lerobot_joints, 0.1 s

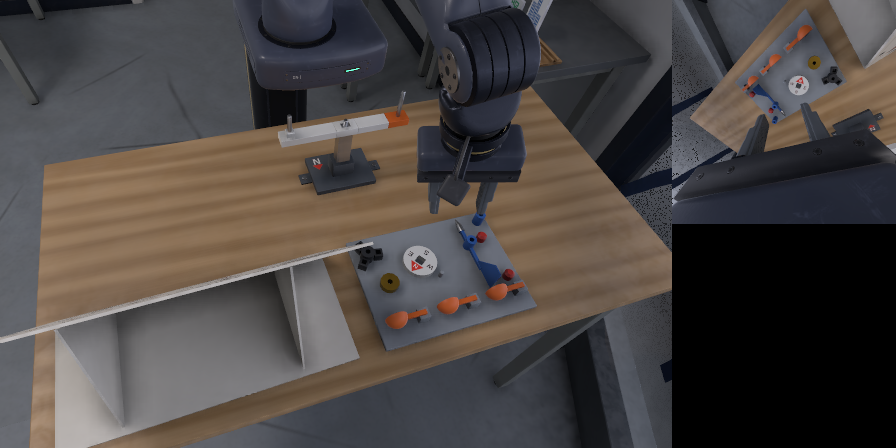R joints -2 49 58 11 72 22, 632 62 216, 1 18 -98, -39 -91 -18, 49. Torso joints 526. Base. Camera 909 -227 665, -53 23 -82, 31 95 7
{"j1.pos": -2.0, "j2.pos": 49.0, "j3.pos": 57.9, "j4.pos": 11.2, "j5.pos": 72.2, "j6.pos": 21.5, "grip.pos": 44, "t1.pos": 526.3, "forward.pos": 0.0, "left.pos": 0.0, "turn_left.pos": 0.0}

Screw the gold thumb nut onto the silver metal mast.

{"j1.pos": -1.9, "j2.pos": 49.9, "j3.pos": 58.8, "j4.pos": 10.2, "j5.pos": 70.4, "j6.pos": 12.2, "grip.pos": 44, "t1.pos": 526.3, "forward.pos": 0.1, "left.pos": 0.0, "turn_left.pos": 0.0}
